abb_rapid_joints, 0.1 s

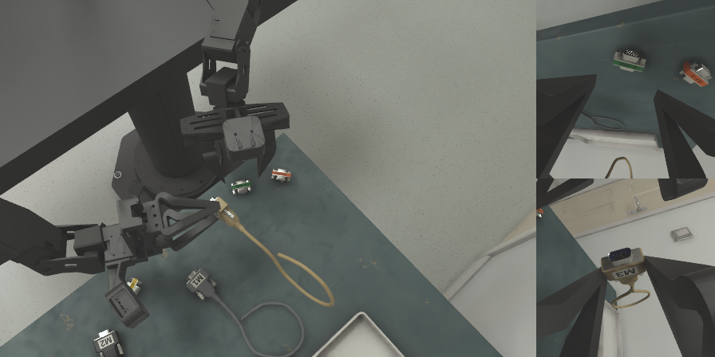R joints 22 29 120 133 66 -66, 479 -157 934, 44 90 -2, 3 0 100, 33. L joints 60 52 50 -18 53 40, 431 -70 852, 43 -24 -87, 47 88 -2, 52. Camera 654 -240 1501, -27 28 -92, 65 76 4
T_ROB_R: MoveAbsJ [21.7,29.0,119.7,133.0,66.4,-66.3], vmax, fine, tool0;
T_ROB_R: g_MoveTo 33.0;
T_ROB_L: MoveAbsJ [59.9,52.5,50.3,-18.0,52.7,39.7], vmax, fine, tool0;
T_ROB_L: g_MoveTo 52.0;

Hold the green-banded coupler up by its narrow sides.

T_ROB_R: g_MoveTo 28.8;
T_ROB_L: MoveAbsJ [59.9,53.0,50.1,-18.2,52.6,39.9], vmax, fine, tool0;
